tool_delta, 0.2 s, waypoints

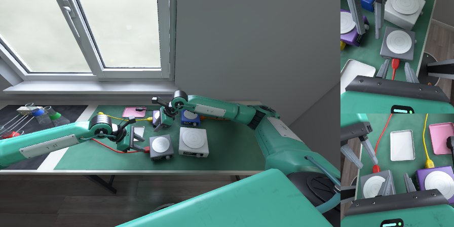R -76 484 393, -57 82 -6, -11 -1 99, 37. L -137 498 293, 57 81 12, 19 1 -98, 44. Base. Camera 581, 0 70 72, 100 0 0

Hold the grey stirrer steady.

R470424479504500496500 L499500501500500501500 B500500500
